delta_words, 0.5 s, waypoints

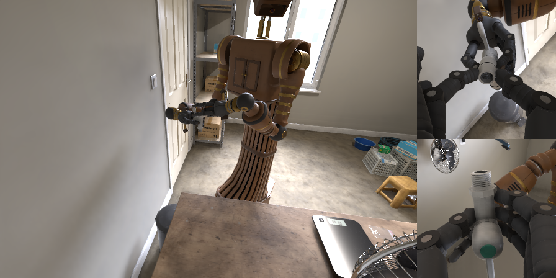R -28 416 923, 76 -7 -64, 65 11 75, 18, tips 0 -20 145, 23 16 147, 0 16 147, -23 16 147. L 6 359 898, -69 47 54, 72 43 55, 16, tips 0 18 144, 23 -78 145, 0 -15 145, -23 -78 145. Camera 1491, 2 49 87, 100 -4 0

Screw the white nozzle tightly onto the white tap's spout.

R right 2 up 1 away 2 tipaway 4 ccw 2 tipright 3 close 15t500523490i500486494m500485494r500486494 L right 0 tipnear 3 cw 2 tipleft 3 close 15t500483493i500500500m500524488r500500500
